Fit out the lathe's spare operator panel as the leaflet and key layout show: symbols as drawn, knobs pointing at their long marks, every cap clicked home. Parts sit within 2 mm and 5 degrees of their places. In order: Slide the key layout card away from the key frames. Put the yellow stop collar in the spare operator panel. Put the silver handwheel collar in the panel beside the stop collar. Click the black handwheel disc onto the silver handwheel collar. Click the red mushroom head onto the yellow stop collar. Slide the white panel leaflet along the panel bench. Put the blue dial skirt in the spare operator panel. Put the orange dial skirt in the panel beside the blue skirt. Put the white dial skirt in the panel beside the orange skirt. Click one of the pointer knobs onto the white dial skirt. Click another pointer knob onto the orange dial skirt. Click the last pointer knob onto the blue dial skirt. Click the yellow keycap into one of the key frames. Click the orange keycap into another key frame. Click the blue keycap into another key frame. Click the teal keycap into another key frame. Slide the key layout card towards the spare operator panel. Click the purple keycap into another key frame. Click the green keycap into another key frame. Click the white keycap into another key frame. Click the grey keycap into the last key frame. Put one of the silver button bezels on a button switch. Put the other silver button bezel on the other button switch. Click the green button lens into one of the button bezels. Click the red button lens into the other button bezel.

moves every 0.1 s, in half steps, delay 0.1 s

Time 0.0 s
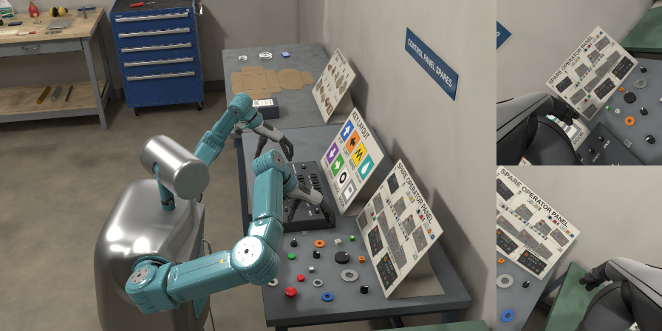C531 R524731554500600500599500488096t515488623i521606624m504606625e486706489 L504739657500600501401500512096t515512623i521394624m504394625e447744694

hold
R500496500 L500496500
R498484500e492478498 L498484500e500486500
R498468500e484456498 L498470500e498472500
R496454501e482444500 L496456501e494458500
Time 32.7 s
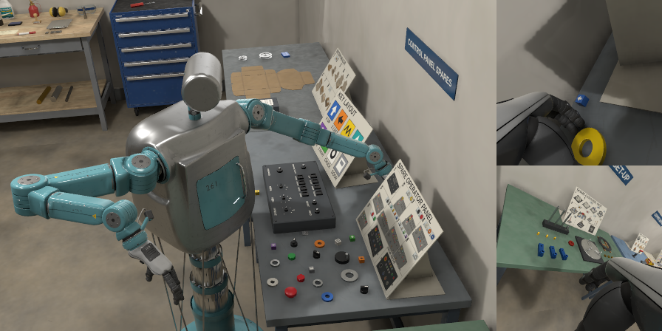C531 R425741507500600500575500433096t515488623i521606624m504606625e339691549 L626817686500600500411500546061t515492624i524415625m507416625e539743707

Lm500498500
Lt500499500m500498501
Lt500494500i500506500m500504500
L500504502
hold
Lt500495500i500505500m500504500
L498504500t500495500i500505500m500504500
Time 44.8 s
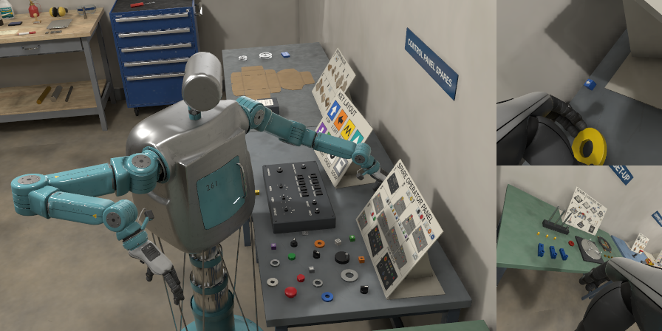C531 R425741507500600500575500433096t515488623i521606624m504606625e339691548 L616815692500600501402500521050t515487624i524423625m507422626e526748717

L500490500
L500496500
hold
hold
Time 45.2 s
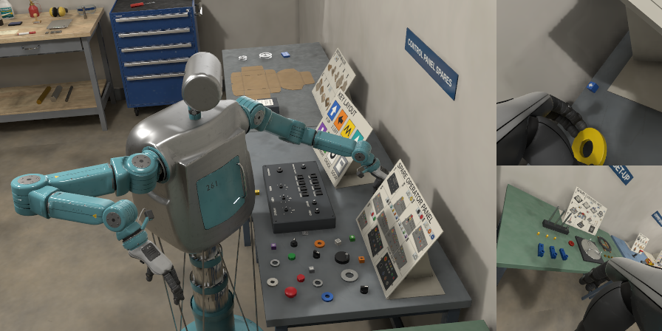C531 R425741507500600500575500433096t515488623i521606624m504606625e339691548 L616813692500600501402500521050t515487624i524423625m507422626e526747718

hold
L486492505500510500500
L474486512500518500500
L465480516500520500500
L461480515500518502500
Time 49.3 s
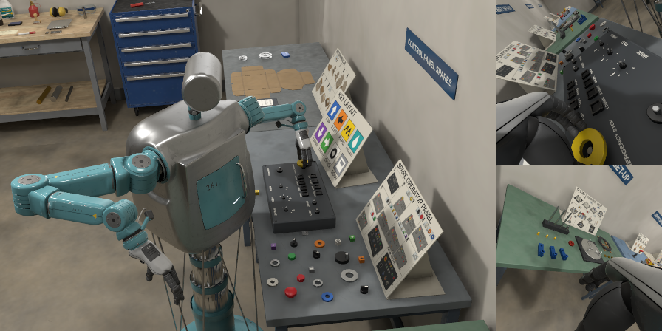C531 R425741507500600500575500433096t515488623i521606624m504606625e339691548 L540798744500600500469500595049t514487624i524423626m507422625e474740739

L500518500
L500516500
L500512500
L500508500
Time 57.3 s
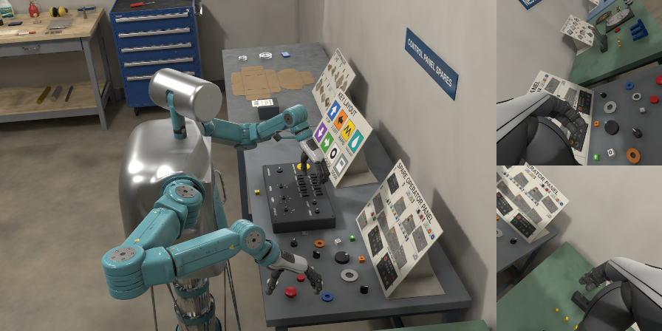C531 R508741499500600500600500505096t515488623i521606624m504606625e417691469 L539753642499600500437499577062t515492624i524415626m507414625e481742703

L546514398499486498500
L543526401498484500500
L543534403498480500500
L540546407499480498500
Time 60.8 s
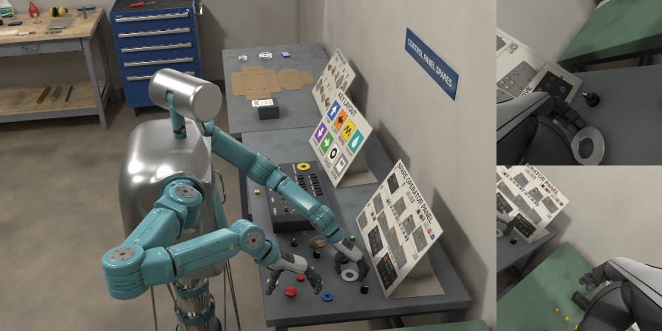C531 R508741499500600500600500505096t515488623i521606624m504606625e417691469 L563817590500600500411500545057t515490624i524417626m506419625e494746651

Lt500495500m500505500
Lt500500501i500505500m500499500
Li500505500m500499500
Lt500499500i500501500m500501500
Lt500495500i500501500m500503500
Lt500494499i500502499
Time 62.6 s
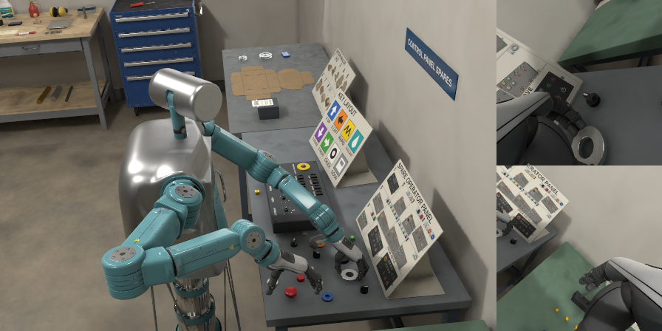C531 R508741499500600500600500505096t515488623i521606624m504606625e417691469 L563816590500600500411500545052t515488625i524421625m506420626e495745652

L500486500
L500482500
L500484500
hold
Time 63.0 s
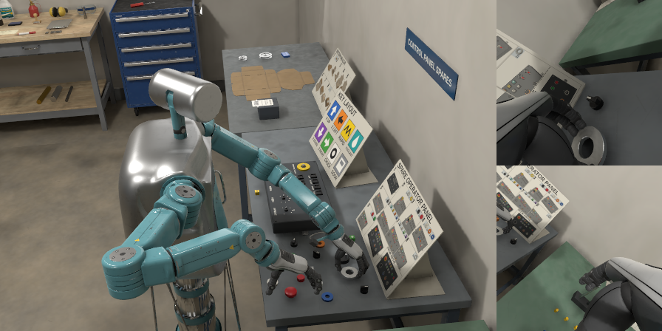C531 R508741499500600500600500505096t515488623i521606624m504606625e417691469 L563813590500600500411500545052t515488625i524421625m506420626e496743654

hold
hold
L495486513
L491470527
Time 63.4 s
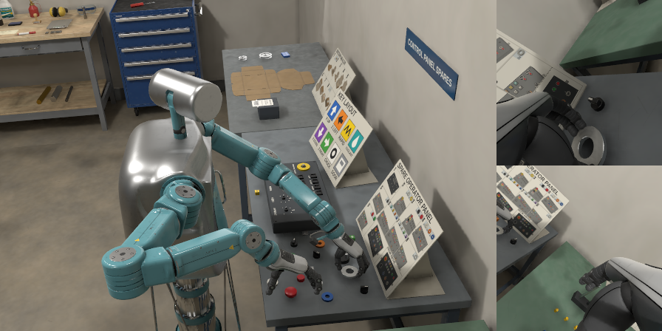C531 R508741499500600500600500505096t515488623i521606624m504606625e417691469 L562812590500600500411500545052t515488625i524421625m506420626e496743655

L489462545
L485462552
L481462561
L477462568
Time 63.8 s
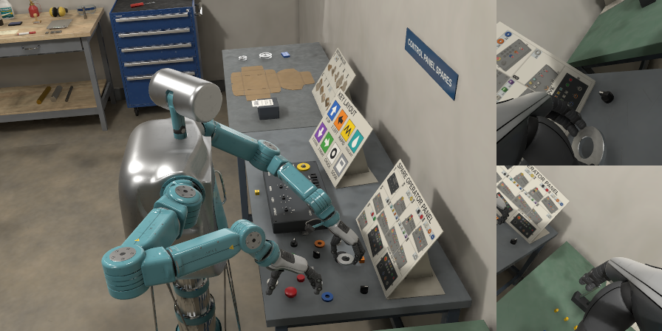C531 R508741499500600500600500505096t515488623i521606624m504606625e417691469 L560805599501600500411500545052t515488625i524421625m506420626e497742667

L475464576e488482588
L473464582
L474464586
L472468588
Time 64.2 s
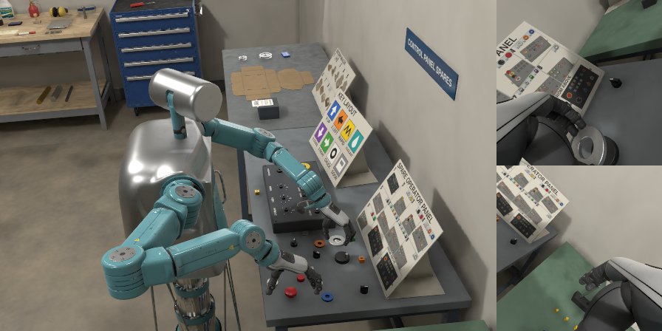C531 R508741499500600500600500505096t515488623i521606624m504606625e417691469 L554797615501600500411501545052t515488625i524421625m506420626e494739685

L472470590
L472474590
L473476590e458466576
L474478588
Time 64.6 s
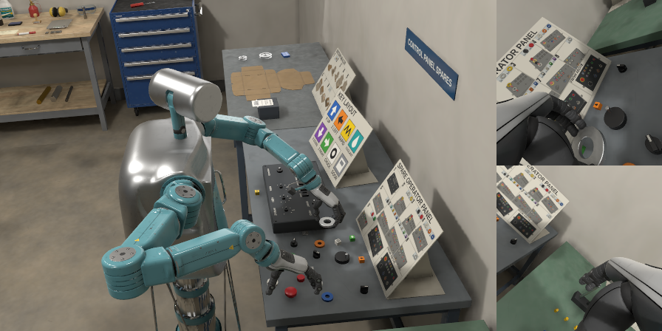C531 R508741499500600500600500505096t515488623i521606624m504606625e417691469 L548791634500600500411500545052t515488625i524421625m506420626e486735703

L473480584
L474484580
L474488578
L477490577
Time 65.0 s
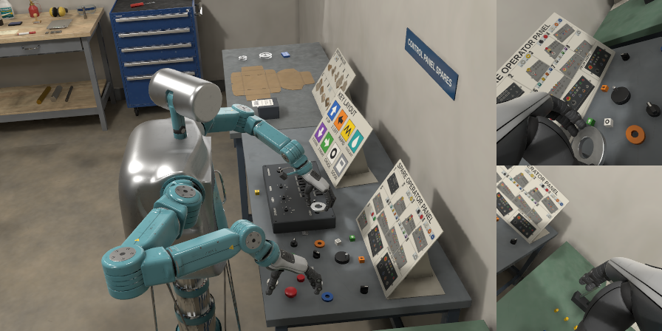C531 R508741499500600500600500505096t515488623i521606624m504606625e417691469 L543787651500600500411500545052t515488625i524421625m506420626e476728717

L477492575
L478492573
L476494570
L479496567
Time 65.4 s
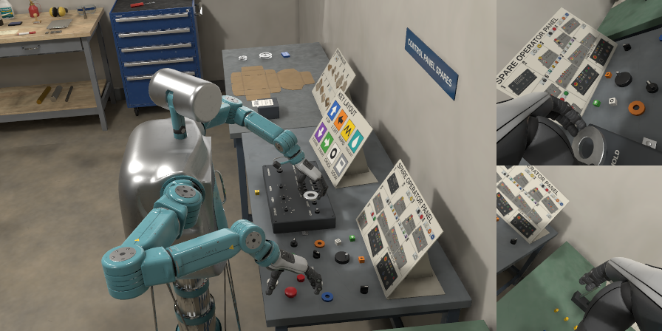C531 R508741499500600500600500505096t515488623i521606624m504606625e417691469 L538785667500600500411500545052t515488625i524421625m506420626e465723726

L480496565
L480498565t499495499i499503500m500504498
L480500565t500496499i500504500m500504499
L480502563t499499500i500501500m500502500
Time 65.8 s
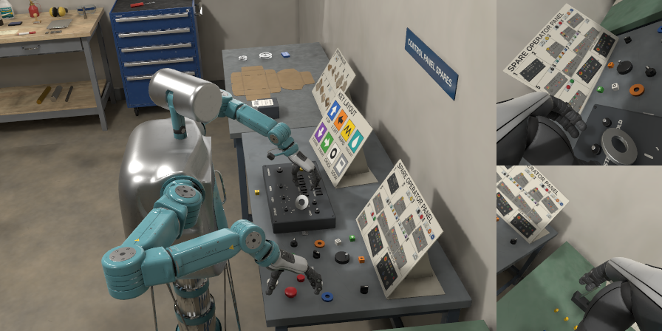C531 R508741499500600500600500505096t515488623i521606624m504606625e417691469 L533784681500600500411500545043t515482624i523424625m506424624e456717731

L481502561t500497500i500504500m500503501
L481504559t500497501m500504501
L481504559t500496500m500504500
L481506559t500496500i500503500m500505500
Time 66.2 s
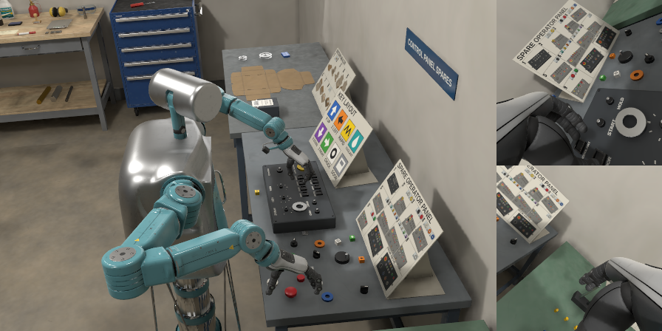C531 R508741499500600500600500505096t515488623i521606624m504606625e417691469 L529785693500600500411500545036t515479624i523428625m506428625e448713734

L482506557t500496500i500503501m500505500
L482506555t500496500i500503500m500505500
L482508555t500496500i500504500m500505500
L482510555t500496500i500505500m500505500
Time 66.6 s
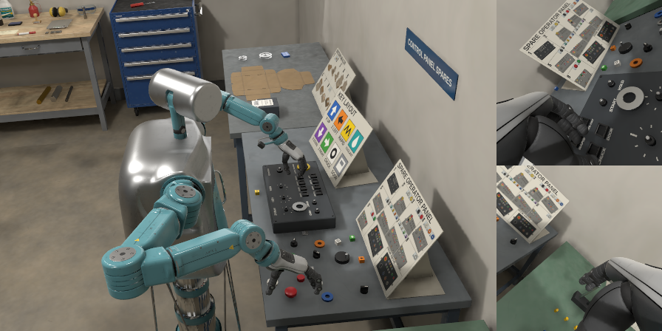C531 R508741499500600500600500505096t515488623i521606624m504606625e417691469 L525786705500600500411500545027t516474624i523431625m506434625e442709735

L482510555t500496500m500505500
L482510555t500496500i500504500m500505500
L485512554t499496500i500505500m500505500
L485514552t499496500i500505500m500505500
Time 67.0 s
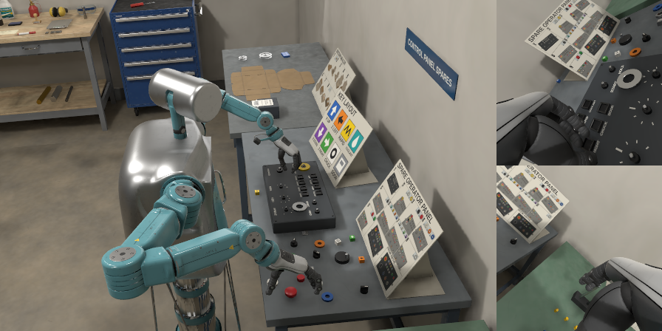C531 R508741499500600500600500505096t515488623i521606624m504606625e417691469 L522788716500600500411500545016t516470624i523436625m506440625e439707736

L483514551t500496500i500505500m500505500
L484514550t500495500i500505500m500505500
L484516550t500495500i500505500m500505500
L484518548t500495500i500505500m500504500
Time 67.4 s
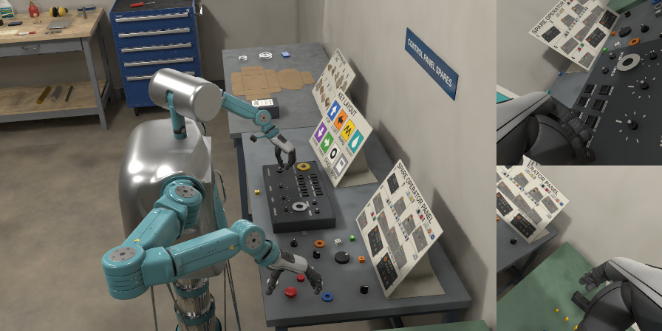C531 R508741499500600500600500505096t515488623i521606624m504606625e417691469 L518791727500600500411500545005t515465624i524443626m506447626e437707736

L485520546t500495500i500506500
L485520544t500495500
L488522540t500498499i500502499m500501499
L489522534t500494498i499503498m500503498
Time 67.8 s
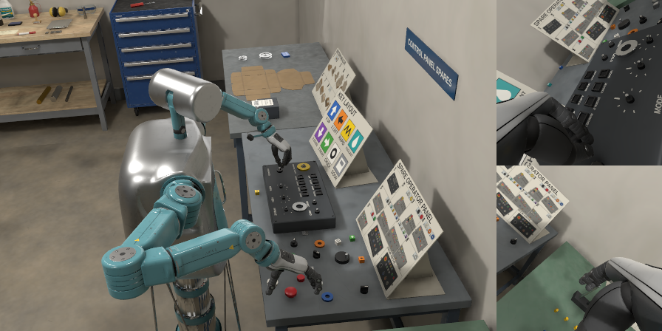C531 R508741499500600500600500505096t515488623i521606624m504606625e417691469 L515795737500600500411500545000t515459625i524448626m506449626e437708736

L493514521i499503499
hold
L500502500
hold
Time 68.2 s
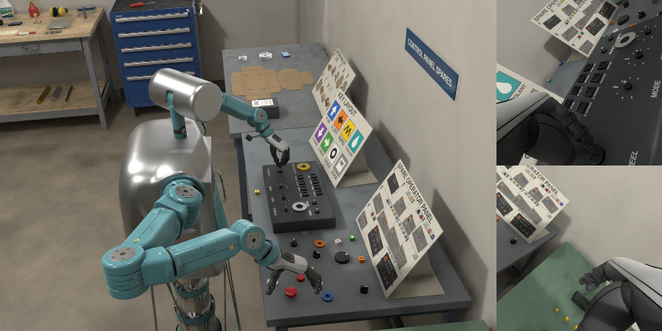C531 R508741499500600500600500505096t515488623i521606624m504606625e417691469 L514797740500600500411500545000t515458624i523449625m507450625e438709736

Li500502499
hold
L500496500
L500478500t500505500i501493501m500493501
L500458498t500521501i501478502m501477502
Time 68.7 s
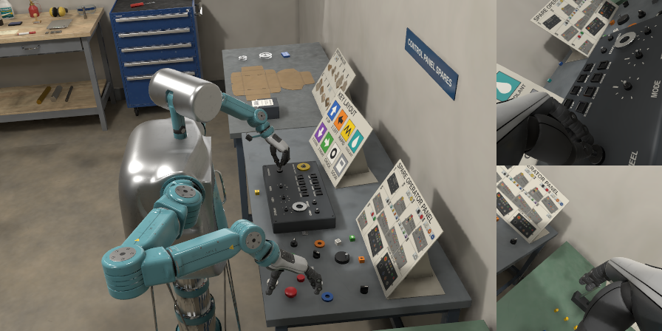C531 R508741499500600500600500505096t515488623i521606624m504606625e417691469 L514797740500600500411500545000t515459624i524449625m507450625e438709736

L501452488t500532501i501469501m502467501
L505456470t500528500i500474499m499475499
L512462445i499484498m499485498
L518470420
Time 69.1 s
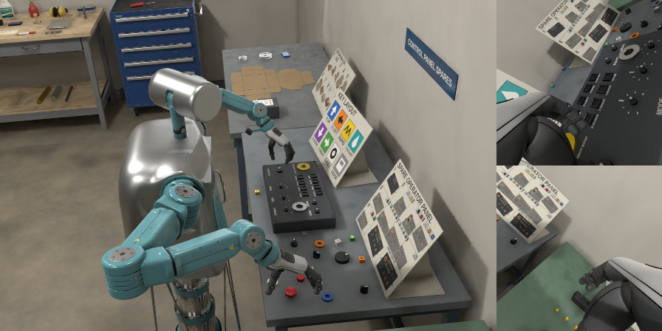C531 R508741499500600500600500505096t515488623i521606624m504606625e417691469 L515788736500600500411500545055t515488625i525418626m507418626e435705736

L520480402
L520492396m500499500
L522502394
L523510392
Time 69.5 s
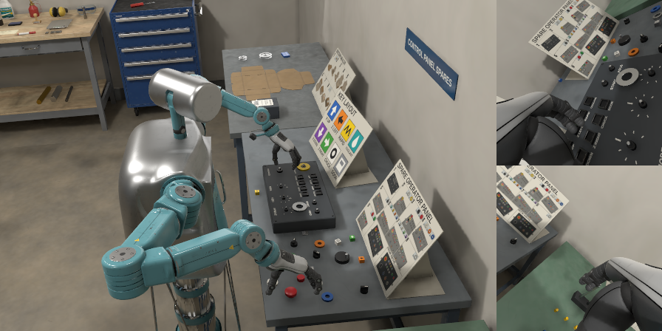C531 R508741499500600500600500505096t515488623i521606624m504606625e417691469 L519784716500600500411500545063t515492624i524414625m507414625e435704736

L522516394
L520520396500500500500e545534493
L519524398
L520524402
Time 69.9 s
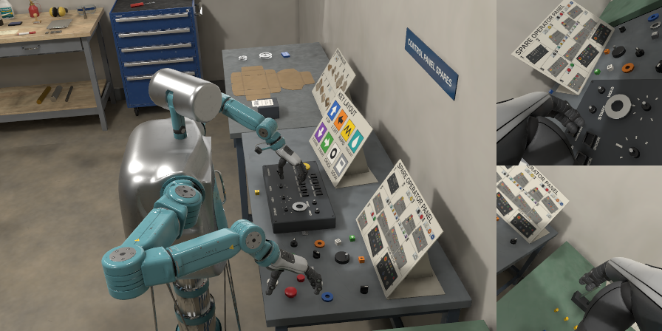C531 R508741499500600500600500505096t515488623i521606624m504606625e417691469 L523788694500600500411499546063t515493624i524414625m507414625e442710735

L516528411
L514526425
L512524443
L509522457
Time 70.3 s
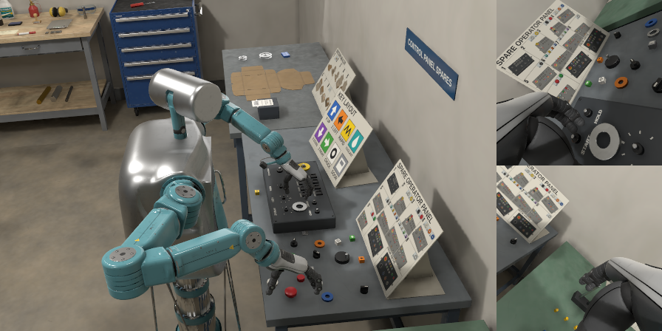C531 R508741499500600500600500505096t515488623i521606624m504606625e417691469 L527793676500600500411499545063t515493624i524414625m507414625e452719732

L506514477
hold
hold
hold
hold
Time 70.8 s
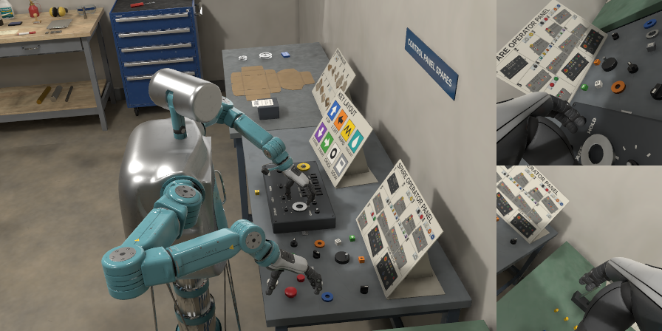C531 R508741499500600500600500505096t515488623i521606624m504606625e417691469 L528796672500600500411500545063t515493624i524414625m507414625e456723729

L502512500
L501524502
L501530502
L502528500
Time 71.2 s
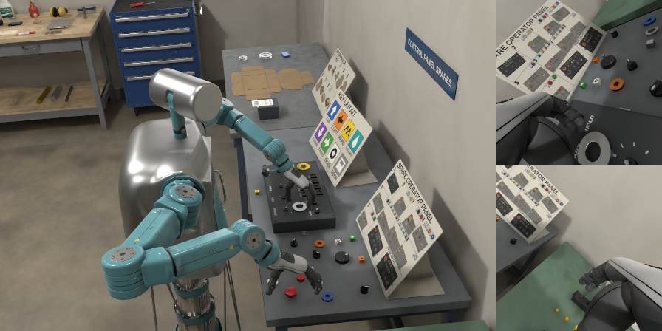C531 R508741499500600500600500505096t515488623i521606624m504606625e417691469 L528799673500600500411500545063t515493624i524414625m507414625e456724729

L500526500
L500522500
hold
L498506500
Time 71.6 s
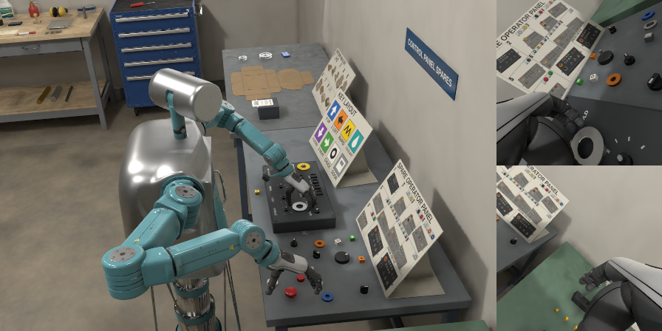C531 R508741499500600500600500505096t515488623i521606624m504606625e417691469 L528803673500600500411500545064t515493624i524414625m507415625e457727728

Lt500499500
hold
Lm500499501
L498506500498500500500t500495500i500506500m500505501
L498504501499500498500
Li500506500m500505500
Lt500495500i500505500m500505500
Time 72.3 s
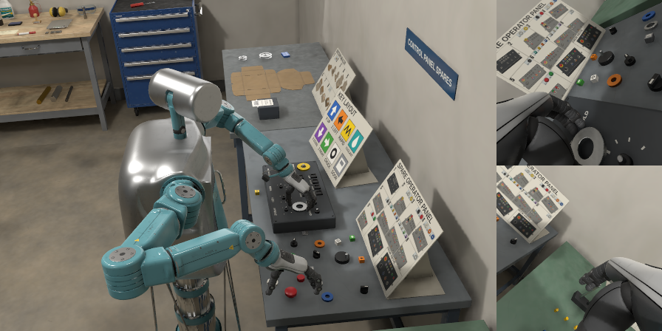C531 R508741499500600500600500505096t515488623i521606624m504606625e417691469 L528803673501600500411501545059t515492624i524418625m507417626e456727728

Lt500495500i500505500m500505500
Lt500494500i500505500m500505500
Li500505500m500505500
Lt500499500i500499500m500502500
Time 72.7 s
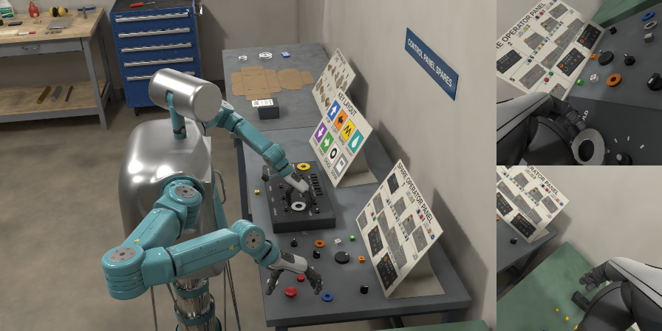C531 R508741499500600500600500505096t515488623i521606624m504606625e417691469 L528803673501600500411501545052t515491624i524424625m507423626e456727728

Lt500495500i499501500
L500506500498500500500t500493500m500502499
Lt500492500i500503500
hold
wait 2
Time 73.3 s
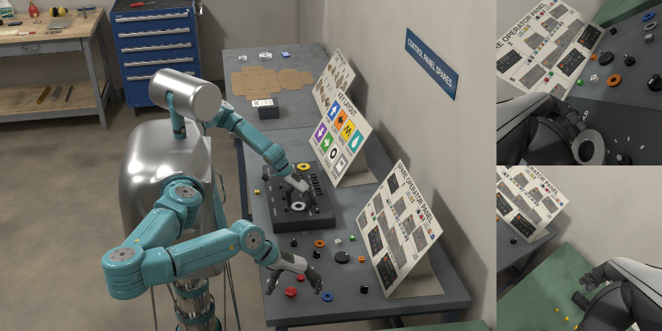C531 R508741499500600500600500505096t515488623i521606624m504606625e417691469 L528803673501600499411501545052t515491624i524425625m507424625e456727728

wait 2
L500504500
L500500500
L500498500
L500494500
L500490500
L500488500
L502486500
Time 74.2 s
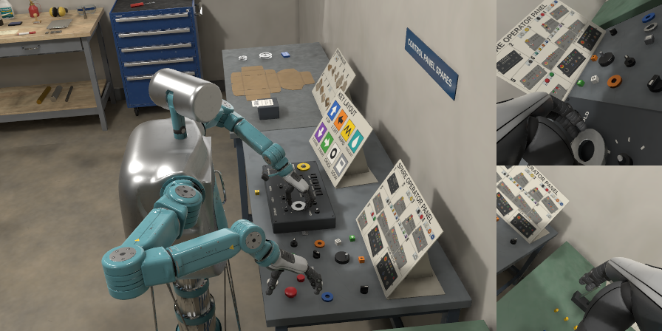C531 R508741499500600500600500505096t515488623i521606624m504606625e417691469 L528802673501600499411501545051t515490624i524424626m507423625e456726728

L502482500
L500484500
hold
hold
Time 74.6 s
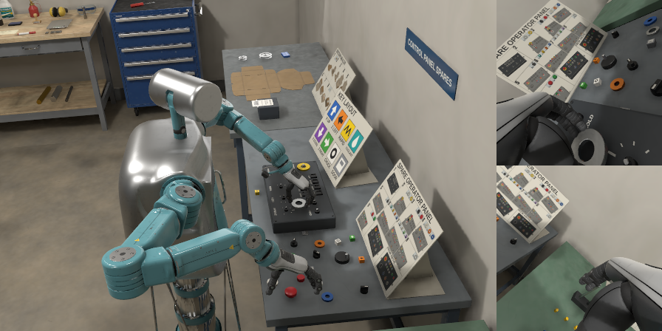C531 R508741499500600500600500505096t515488623i521606624m504606625e417691469 L528799673501600499411502545051t515490624i524424626m507423625e455725729

hold
L497484514
L495470528
L492468541
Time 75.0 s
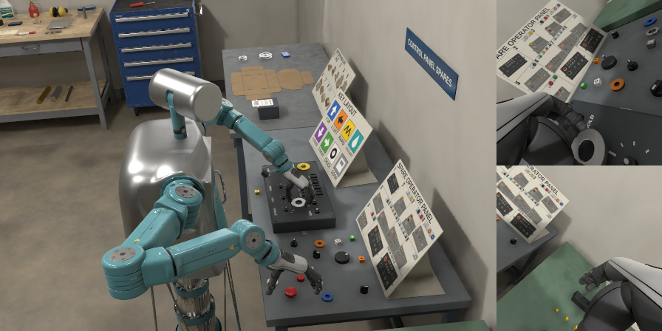C531 R508741499500600500600500505096t515488623i521606624m504606625e417691469 L528798674501600499411501545051t515490624i524424626m507423625e455724730

L491476545
L490480547
L490484547
L490490547502500500500
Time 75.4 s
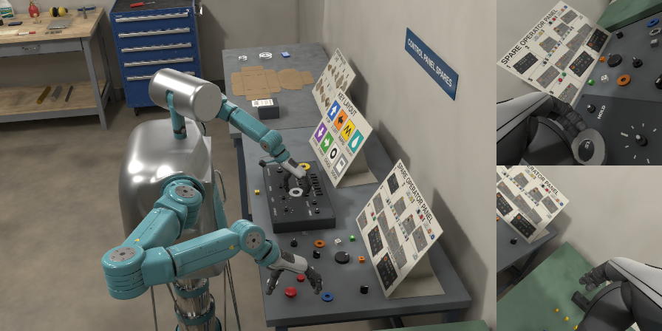C531 R508741499500600500600500505096t515488623i521606624m504606625e417691469 L526792683501600499411502545051t515490624i524424626m507423625e449717733

L490492547
L490494547
L490494547
L490496547
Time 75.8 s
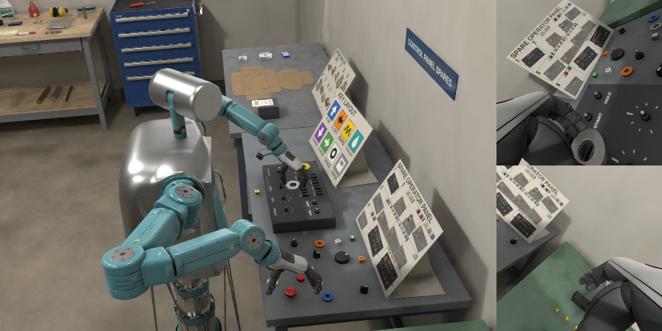C531 R508741499500600500600500505096t515488623i521606624m504606625e417691469 L524790692501600500411501545051t515490624i524424626m507423625e444713734

L490498547
L490500547
L490500547
L491500545
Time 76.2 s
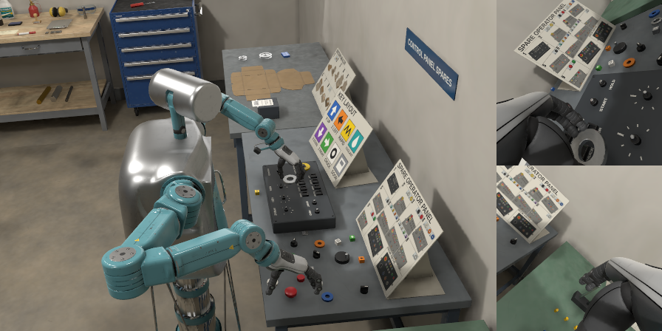C531 R508741499500600500600500505096t515488623i521606624m504606625e417691469 L522790702501600500411501545051t515490624i524424626m507423625e440709735

L491502545
L491504545t501493500m500503500
L493504546
L493504546
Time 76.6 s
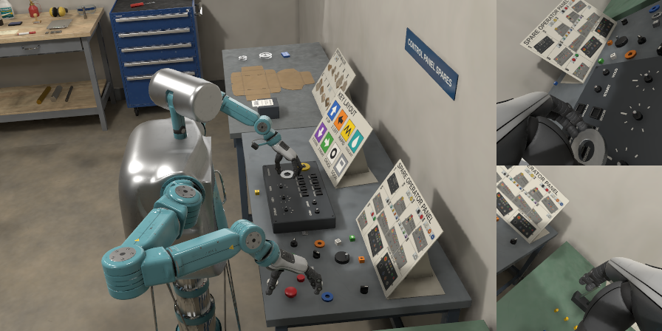C531 R508741499500600500600500505096t515488623i521606624m504606625e417691469 L520790712501600500411501545051t515490624i524424626m507423625e438707736

L491506545
L489506545
L491506543501500502500
L491508543
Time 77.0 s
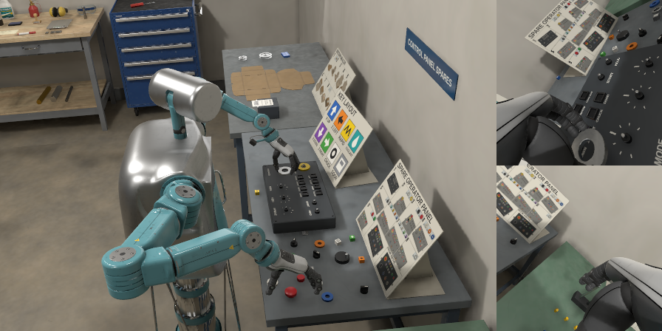C531 R508741499500600500600500505096t515488623i521606624m504606625e417691469 L518791721501600500411501545051t515490625i524424626m507423626e436706736

L491510543
L489510543
L490510541
L492510541
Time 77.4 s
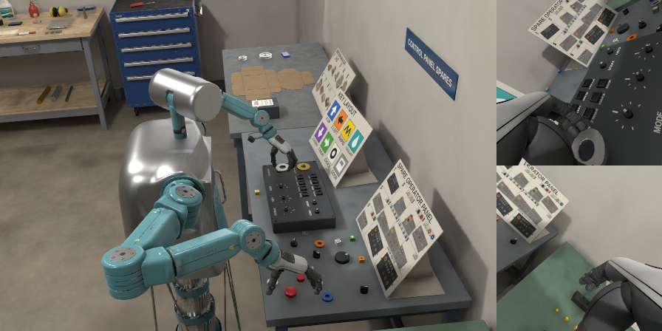C531 R508741499500600500600500505096t515488623i521606624m504606625e417691469 L516793730500600500411500546051t515490625i524424626m507423626e437707736

L492512541
L492516539
L494518533
L497512520
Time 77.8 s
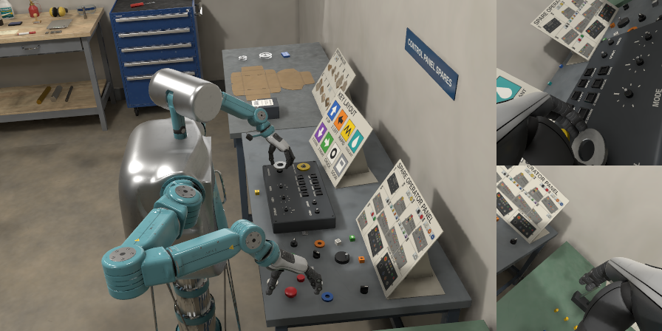C531 R508741499500600500600500505096t515488623i521606624m504606625e417691469 L514796738500600500411500546051t515490625i524424626m507423626e438708736

hold
hold
L498500500
hold
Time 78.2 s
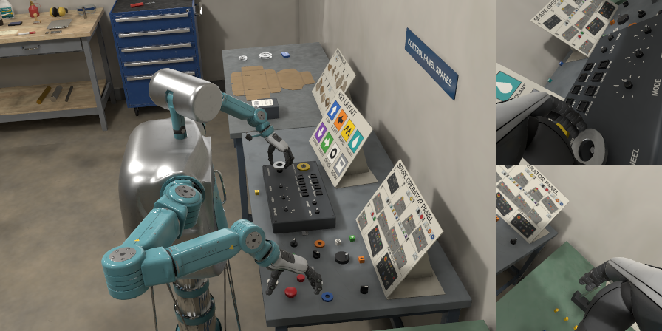C531 R508741499500600500600500505096t515488623i521606624m504606625e417691469 L514797741500600500411500546051t515490625i524424626m507423626e438709736

hold
L501506496
L500512494
L499518496
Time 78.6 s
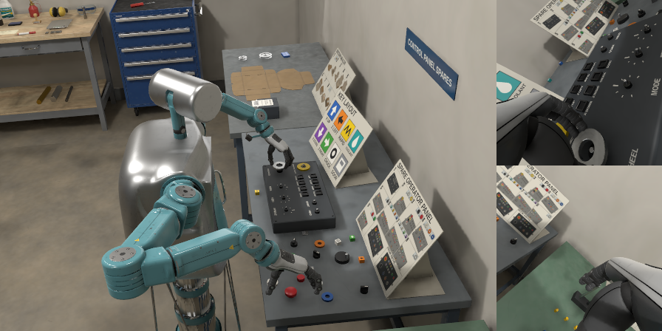C531 R508741499500600500600500505096t515488623i521606624m504606625e417691469 L514798740500600500411500546051t515490625i524424626m507423626e438709736

L500518498
L500518500
L500514500
L500512500i499504499
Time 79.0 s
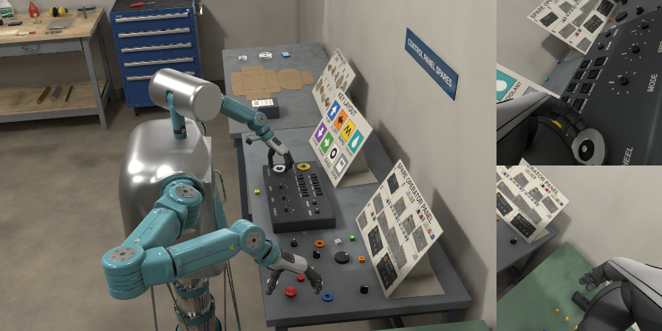C531 R508741499500600500600500505096t515488623i521606624m504606625e417691469 L514802740500600500411500546051t515489625i524424626m507423626e440711735

L500508500
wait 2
Lt500496500i500503500m500502500
Lt500499500i500501500m500501500
Lt500501500i500499500m500499500
L500496502t500501500i500499500m500499500
L500482502t500502500i500498500m500498500
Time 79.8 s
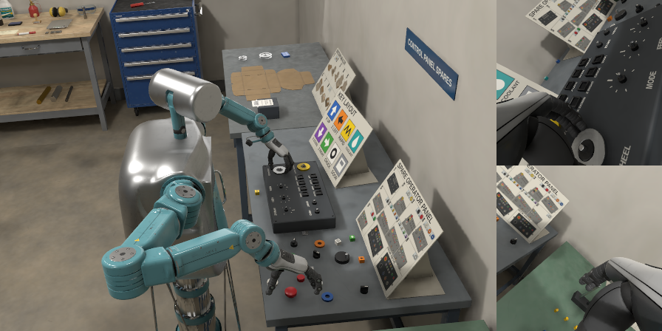C531 R508741499500600500600500505096t515488623i521606624m504606625e417691469 L514803740500600500411500546053t515491625i524423625m507422626e440712735

L503468497t500503500i500497500m500497500
L519464482500494500500t500505500i500492500m500492500
L540466465500490500500t500502500
L558468442500488500500t500499500m500496500
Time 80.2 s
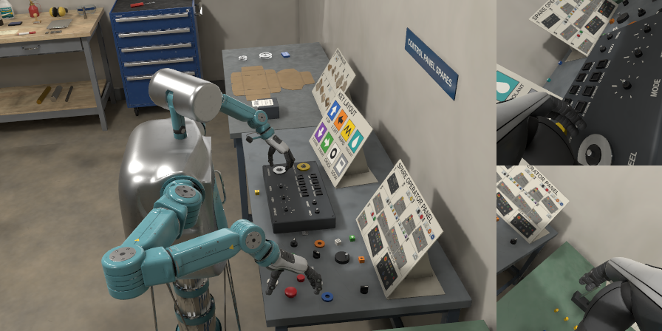C531 R508741499500600500600500505096t515488623i521606624m504606625e417691469 L515798739500600500410500544060t515494625i524419625m507418626e439710735

L567468428500488500500
L568468418498488500500e534506496
L565472411498488500500
L562474406500488500500
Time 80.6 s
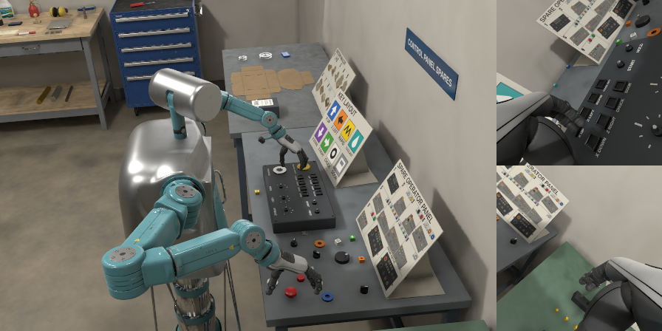C531 R508741499500600500600500505096t515488623i521606624m504606625e417691469 L528791725500600500407500537064t515493625i524415625m507414626e443711735

L555480402500488500500
L552482400500486500500
L546486396500484500500
L541490393500482500500
